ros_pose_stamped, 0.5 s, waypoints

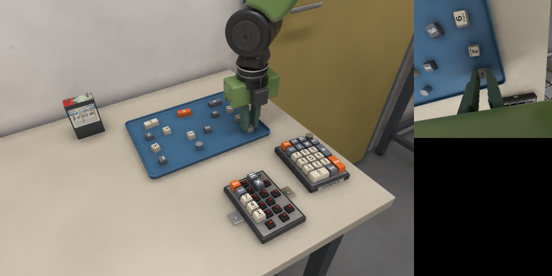R 734 -116 9, 0 0 -100, -78 -62 0, 15. Base. Camera 655 434 452, 24 -72 -65, -96 -28 -5
pose: {position: {x: 0.7340, y: -0.1163, z: 0.0094}, orientation: {x: 0.901, y: -0.434, z: 0.001, w: 0.002}}
gripper: {position: 0.0149}
base: {forward: 0.0000, left: 0.0000, turn_left: 0.000}

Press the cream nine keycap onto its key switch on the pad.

pose: {position: {x: 0.7287, y: -0.1003, z: 0.0336}, orientation: {x: 0.903, y: -0.430, z: 0.002, w: 0.002}}
gripper: {position: 0.0000}
base: {forward: 0.0001, left: 0.0000, turn_left: 0.000}
